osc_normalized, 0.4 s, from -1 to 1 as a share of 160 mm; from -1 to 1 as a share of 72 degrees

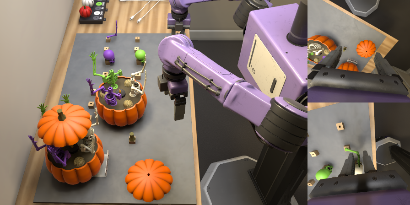R 250 -500 91, 2 -2 -100, -96 26 -3, 26. L 424 16 292, 0 0 -100, 0 100 0, 94. Base. Camera 638 666 1100, -15 -63 -76, -97 25 -2

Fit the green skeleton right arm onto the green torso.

[-0.006, -0.001, -0.013, 0.002, 0.002, 0.000, 0.44, 0.000, 0.000, 0.000, 0.000, 0.000, 0.000, -1.00, 0.000, 0.000, 0.000]
